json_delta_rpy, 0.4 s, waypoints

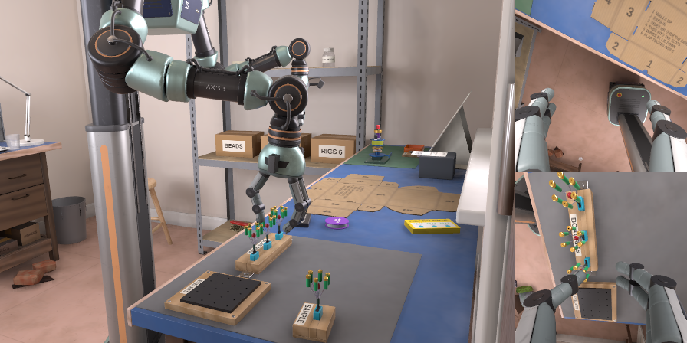R 355 -459 105, -12 5 -99, 91 -39 -13, 43, tips 0 -31 146, 12 29 147, -12 29 147. L 421 312 208, 0 0 -100, 0 -100 0, 126, tips 0 75 145, 12 -74 147, -12 -74 147. Base. Camera 383 -1301 389, -7 97 -22, 100 6 -3

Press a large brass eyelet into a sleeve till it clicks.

{"right": {"position": {"x": -8.6, "y": 11.0, "z": -8.6}, "rotation": {"roll": 0.0, "pitch": -0.2, "yaw": 0.0}, "grip": 0.33, "thumb": {"thumb_x": 0.0, "thumb_y": 0.2, "thumb_z": -0.2}, "index": {"index_x": 0.0, "index_y": 0.0, "index_z": -0.1}, "middle": {"middle_x": 0.0, "middle_y": -0.3, "middle_z": 0.0}}, "left": {"position": {"x": -0.9, "y": 0.6, "z": 0.4}, "rotation": {"roll": 0.0, "pitch": -0.1, "yaw": 0.0}}}
